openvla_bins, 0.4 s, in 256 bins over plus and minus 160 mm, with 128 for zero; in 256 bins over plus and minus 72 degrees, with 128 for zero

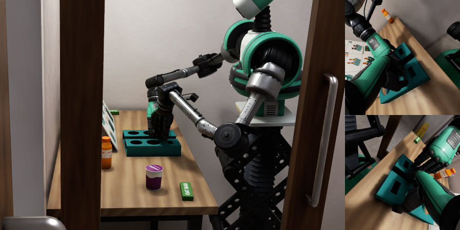R -55 82 2001, -7 93 35, 18 36 -92, 78, tips 16 0 124, 21 92 125, 4 93 125, -12 92 121, -28 92 108. L -28 82 1881, -5 98 20, 17 20 -96, 17, tips 15 -32 125, 21 -67 127, 4 -62 125, -12 -62 121, -28 -65 109. Base. Camera 699, 6 -95 -29

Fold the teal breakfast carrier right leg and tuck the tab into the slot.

134 128 129 128 128 128 167 128 128 127 128 128 128 128 128 128 128 128 128 128 128 128 134 128 129 128 128 128 40 128 128 128 128 129 127 128 128 128 128 128 128 128 128 128 128 128 128
